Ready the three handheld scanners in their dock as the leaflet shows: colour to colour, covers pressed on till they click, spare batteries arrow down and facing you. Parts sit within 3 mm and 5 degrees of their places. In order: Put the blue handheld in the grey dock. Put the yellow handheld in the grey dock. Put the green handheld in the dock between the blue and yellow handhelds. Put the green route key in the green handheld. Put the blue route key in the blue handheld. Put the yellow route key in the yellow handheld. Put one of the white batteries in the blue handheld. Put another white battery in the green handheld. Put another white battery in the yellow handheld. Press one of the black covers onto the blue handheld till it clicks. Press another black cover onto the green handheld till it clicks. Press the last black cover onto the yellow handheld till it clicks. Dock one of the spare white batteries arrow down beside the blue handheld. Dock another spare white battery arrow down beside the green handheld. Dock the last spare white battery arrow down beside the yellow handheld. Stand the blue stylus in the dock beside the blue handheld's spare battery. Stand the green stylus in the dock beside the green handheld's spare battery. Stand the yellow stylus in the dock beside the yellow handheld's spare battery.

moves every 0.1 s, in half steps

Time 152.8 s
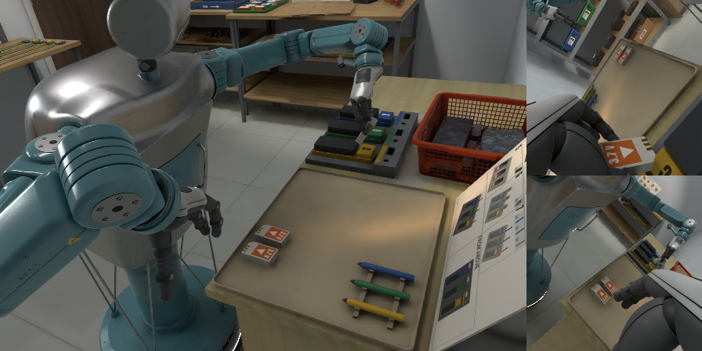C533 R466592348499600500534500594096t515488623i521606624m504606625e403583322 L557614477521597484545505589019t515475624i515428625m506455563e515583556

L566502587488500475500
L564502587488498475500
L564502587488498477500
L566502587488500475500
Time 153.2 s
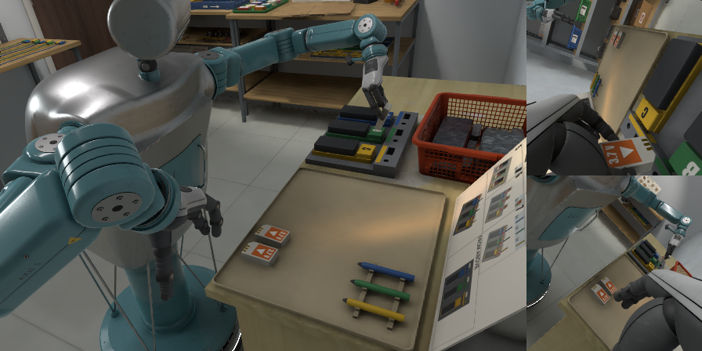C533 R466592348499600500534500594096t515488623i521606624m504606625e403583322 L572614495537589476545505589019t515475624i515428625m506455563e508583562

L566502587488500475500
L566502587488498475500
L566504585488498475500
L564510583488500475500
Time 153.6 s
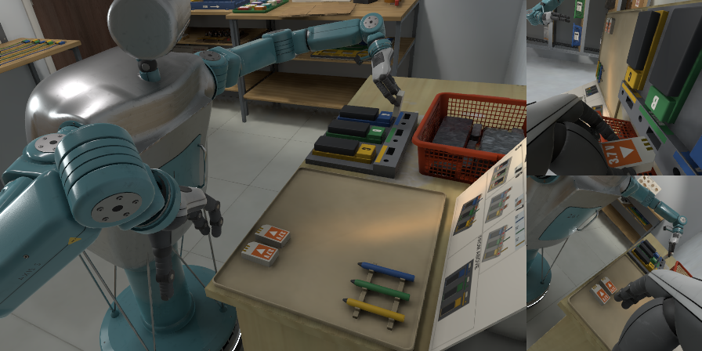C533 R466592348499600500534500594096t515488623i521606624m504606625e403583322 L586614514553578467546506589019t515475624i515428625m506455563e507584563

L560518579490500477500e517504481
L542534555493498485500e519508481
L522544528
L507534509
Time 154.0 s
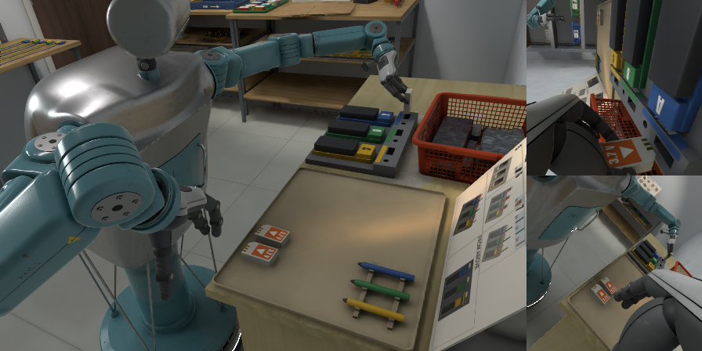C533 R466592348499600500534500594096t515488623i521606624m504606625e403583322 L596619525561570463546507588019t515475624i515428625m506455563e511586559

L502512502
hold
hold
hold
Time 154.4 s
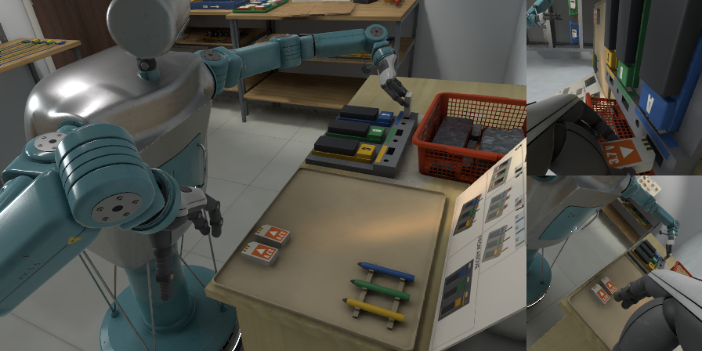C533 R466592348499600500534500594096t515488623i521606624m504606625e403583322 L596622526561570463546506589019t515475624i515428625m506455563e511587559

L500500500502500502500
L500502500504502502500
L500506498
L500510498
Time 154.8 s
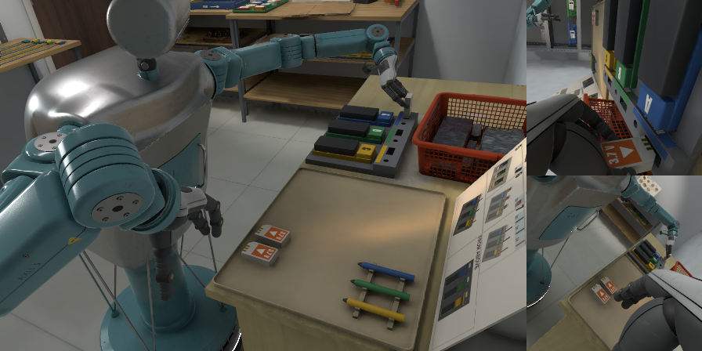C533 R466592348499600500534500594096t515488623i521606624m504606625e403583322 L596623525560572464547505588019t515475624i515428625m506455563e512587559

L498512500
L500512500t502486497
L500510500
L500512500
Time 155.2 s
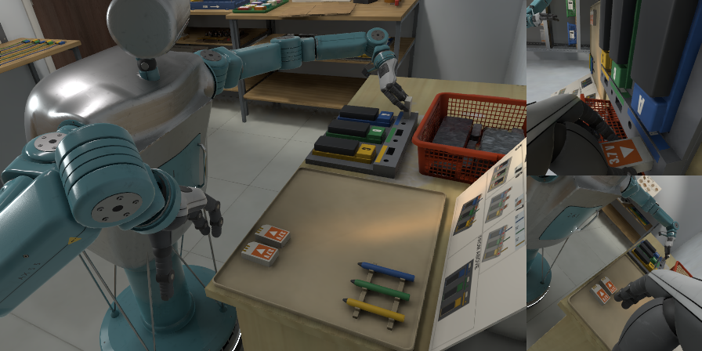C533 R466592348499600500534500594096t515488623i521606624m504606625e403583322 L596625525560572464547505588019t516476624i515428625m506455563e512588558

L500512502
L500510500
L500510500
L500512500
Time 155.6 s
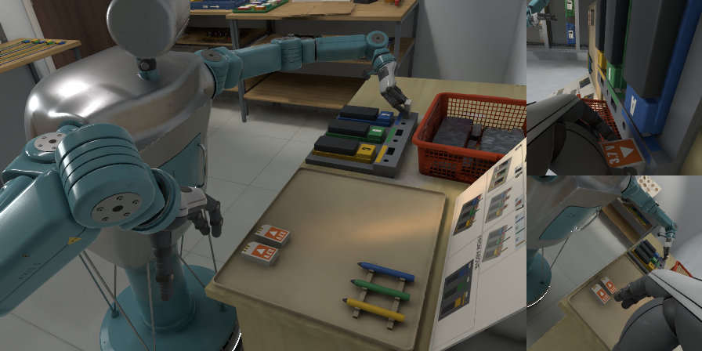C533 R466592348499600500534500594096t515488623i521606624m504606625e403583322 L596628525560572464547505588019t516476624i515428625m506455563e512589558

L500512500
L500508500
hold
hold
Lt500488497i501513497
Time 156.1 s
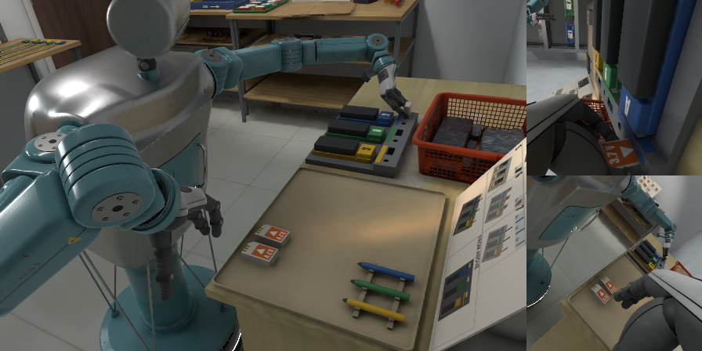C533 R466592348499600500534500594096t515488623i521606624m504606625e403583322 L596629525560572464547505588019t516476624i515428625m506455563e512589558

Lt500494499i501506499
L500500500t500501500i500499500
hold
Lt500502500i500498500
Lt500502500i500498500
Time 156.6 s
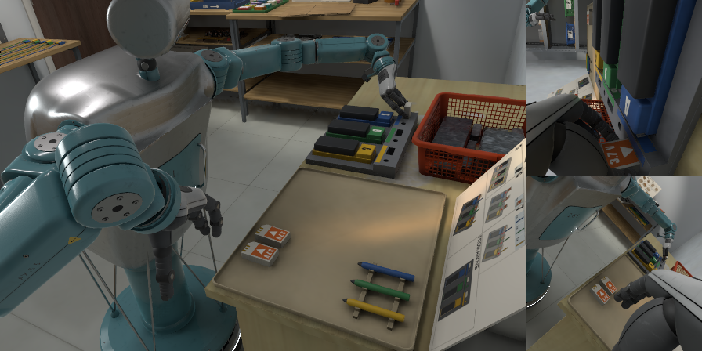C533 R466592348499600500534500594096t515488623i521606624m504606625e403583322 L596629525560572464547505588022t516477624i515426625m506455563e512589558

Lt500504500i500496500
hold
Lt500504500i500499500m500501504
Lt499503500m500500506
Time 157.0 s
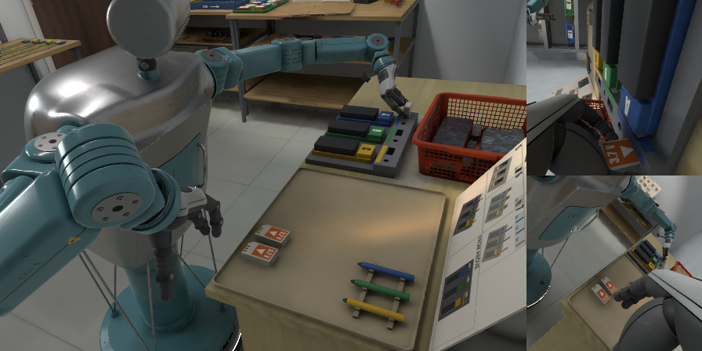C533 R466592348499600500534500594096t515488623i521606624m504606625e403583322 L596629525560572464547505588027t516481624i515422625m506455563e512589558

Lm500500506
L490486505m500500506
L477464512m500501505
L458450503502500504500m500501504
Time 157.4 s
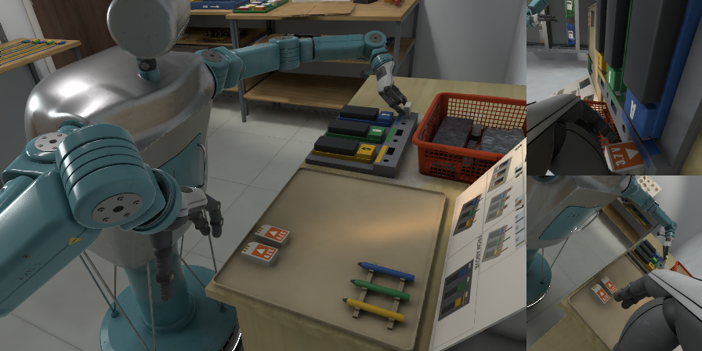C533 R466592348499600500534500594096t515488623i521606624m504606625e403583322 L594626527560572464547505588029t515483624i515423625m506456572e510588561

L441448482505500510500
L433464451509502517500
L433486425512502523500
L434500411514502527500
